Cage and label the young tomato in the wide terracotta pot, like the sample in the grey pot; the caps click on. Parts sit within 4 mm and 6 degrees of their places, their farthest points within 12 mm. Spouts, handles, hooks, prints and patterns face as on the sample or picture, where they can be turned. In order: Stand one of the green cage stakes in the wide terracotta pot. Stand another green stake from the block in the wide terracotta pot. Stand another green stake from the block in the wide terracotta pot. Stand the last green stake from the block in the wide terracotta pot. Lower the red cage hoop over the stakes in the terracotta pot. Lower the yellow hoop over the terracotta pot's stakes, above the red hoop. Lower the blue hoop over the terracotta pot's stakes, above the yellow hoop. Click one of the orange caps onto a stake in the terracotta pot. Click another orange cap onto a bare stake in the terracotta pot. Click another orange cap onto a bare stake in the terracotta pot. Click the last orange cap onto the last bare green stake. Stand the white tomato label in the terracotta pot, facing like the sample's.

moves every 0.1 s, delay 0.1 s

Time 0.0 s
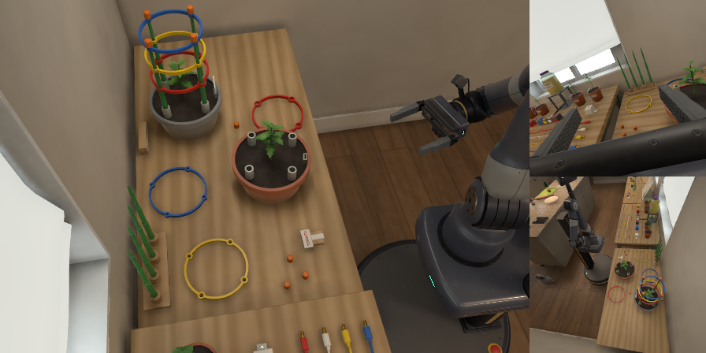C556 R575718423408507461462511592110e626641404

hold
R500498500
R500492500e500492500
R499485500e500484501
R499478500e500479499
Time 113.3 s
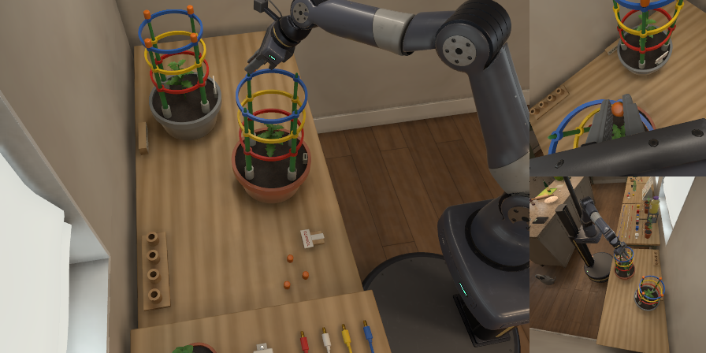C556 R483706467442580514523500597016e582633409

R497508500
R500509500
R501508500
R501505499
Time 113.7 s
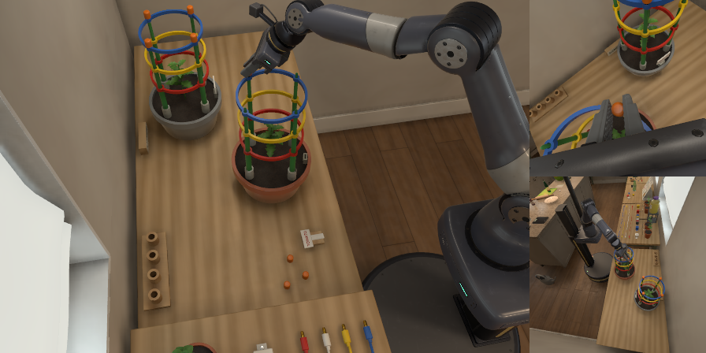C556 R481710468441580514523500597016e579636410

hold
R501502499
hold
R501503499
R501509499499500498500
R501514499499500496500
R501515499
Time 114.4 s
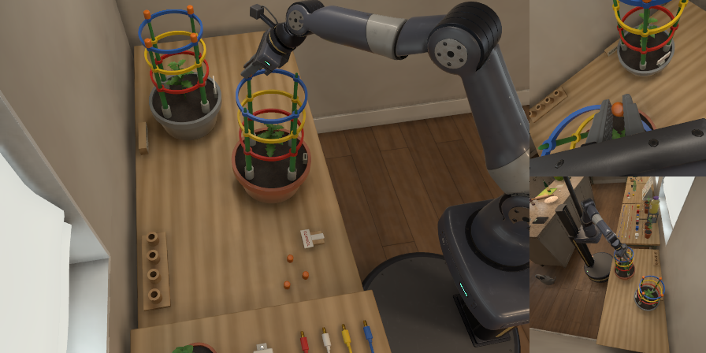C556 R482711468441580514523500597016e579636410

hold
hold
R501508499499500499500
R501502499499500500500
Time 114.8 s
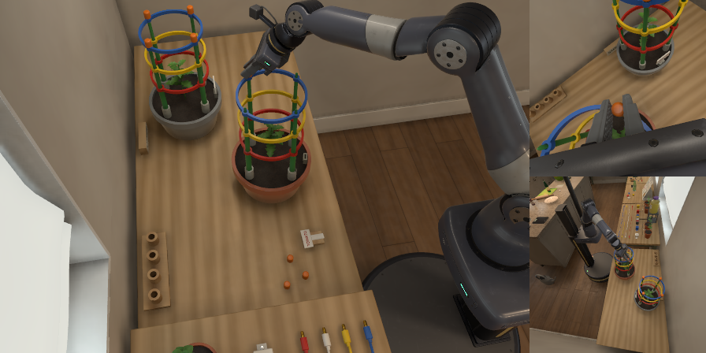C556 R482711468442580514523500597016e579636410

R500500499
R500500500500500500510
hold
hold
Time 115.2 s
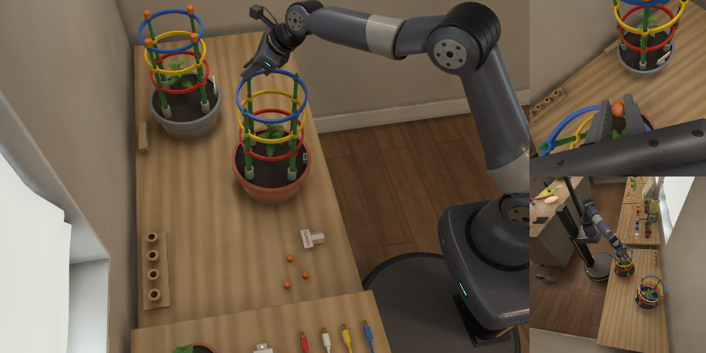C556 R481711468441580514523500597024e579636410

hold
R502497499500500500513
R509491497
R516484495
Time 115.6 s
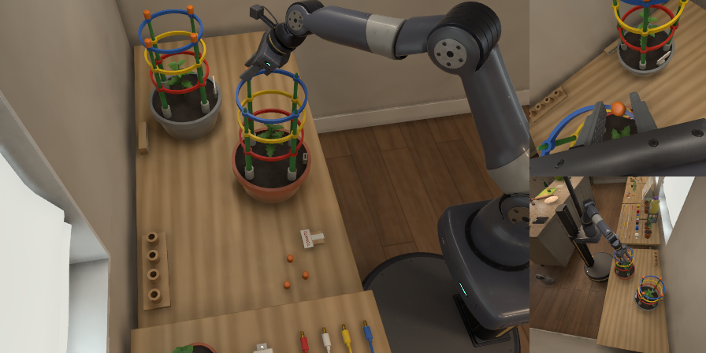C556 R482710467441580514523500597039e579636410

R517483492
R514487487500499500500
R514490477500498500500
R516491466500497500500
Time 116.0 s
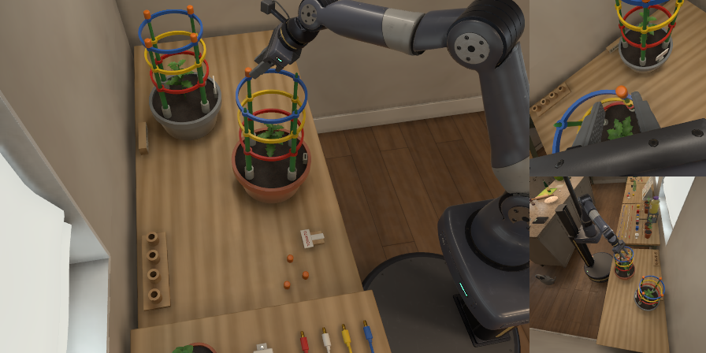C556 R488704463441580513522500597039e585630406

R519492456500496500500
R520495450500495500500
R520499448500494500500
R519504448500494500500
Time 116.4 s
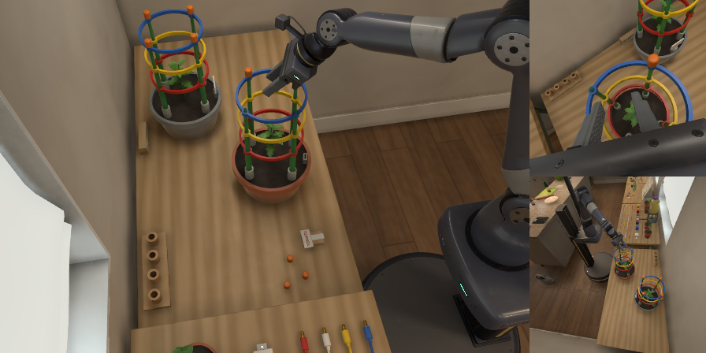C556 R497702444440579510516500599039e594621396

R518511450499493500500
R517517451499492499500
R515526455500492500500
R513533459500493500500
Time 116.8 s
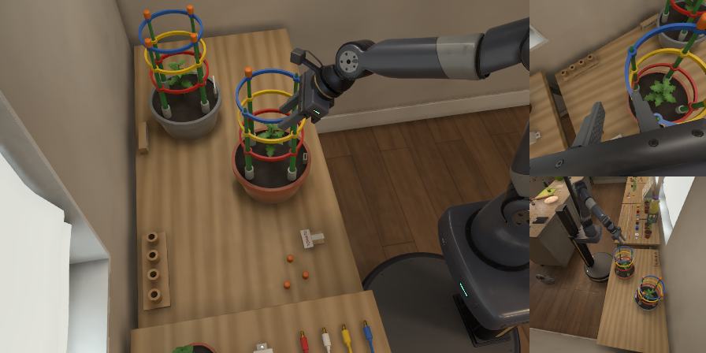C556 R505707422439579503506500600039e602616386

R510540465500493500500
R508544470499493500500
R506548475499494500500
R505549479500494501500
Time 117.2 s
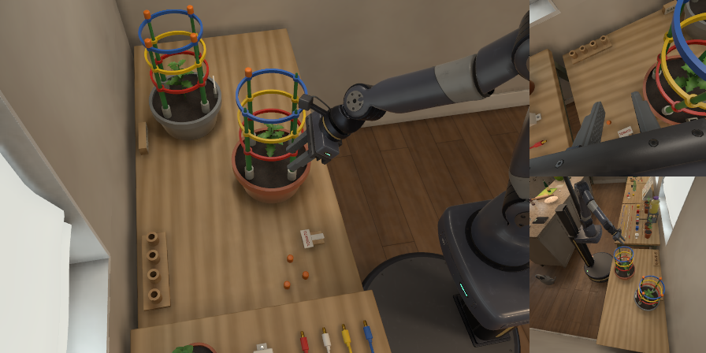C556 R509725408439579497496500600039e599617385

R505551483500495501500
R504549485500496500500
R503550485500495500500
R503551486500495501500
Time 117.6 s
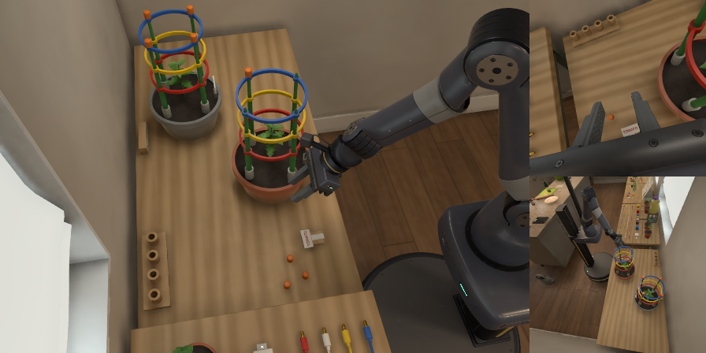C556 R511747400440579493489500599039e584624389

R504553487500495501500
R505552487501496501500
R505552486501496501500
R506551485500495500500
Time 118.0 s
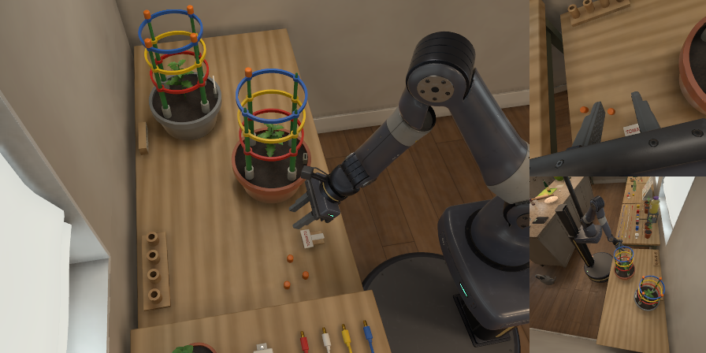C556 R513770394440579489482500598039e567639395

R506549484500495500500
R506546484500496501500
R506536486
R504525490500499500500
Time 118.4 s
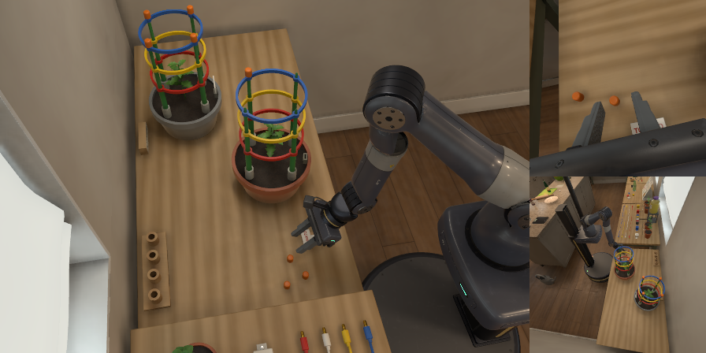C556 R516791387440579485476500597039e553658397

R502513494500499500500
R501504498
hold
hold
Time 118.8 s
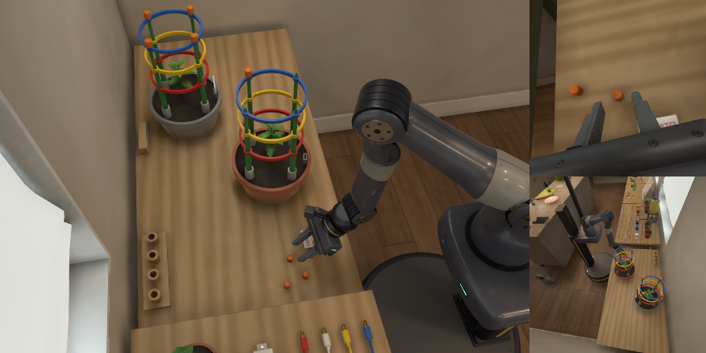C556 R517796385440579484475500597039e549666396

hold
hold
R500499501
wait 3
R495505498
R490511497
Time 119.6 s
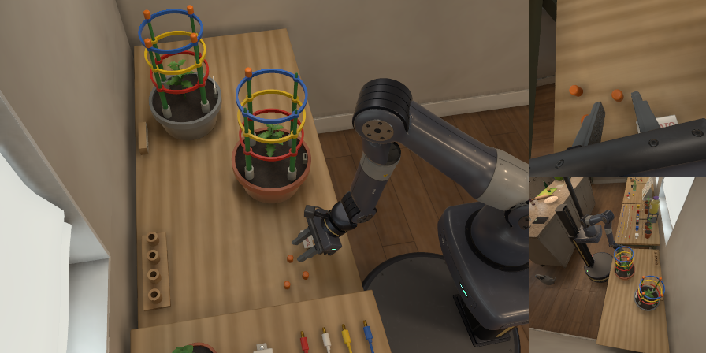C556 R516796385440579484475500597039e549665396

R488514496
R489513496
R492512497
R496510499
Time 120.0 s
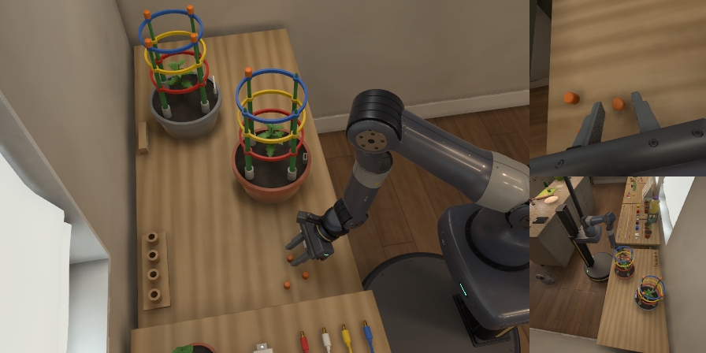C556 R511802384440579484475500597039e546671394

R498505500
R500501500
hold
R501499500500500500460
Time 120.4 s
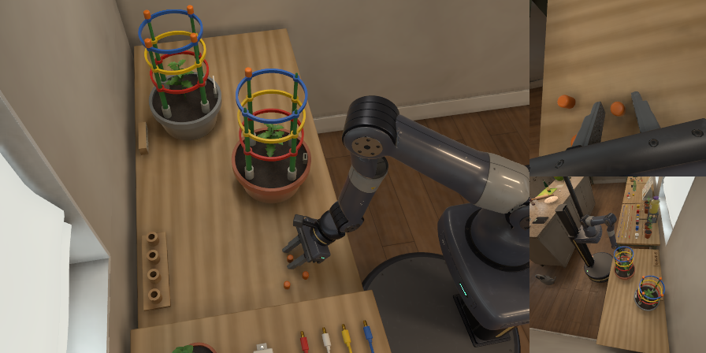C556 R510805383440579484475500597039e545674394

hold
hold
hold
hold
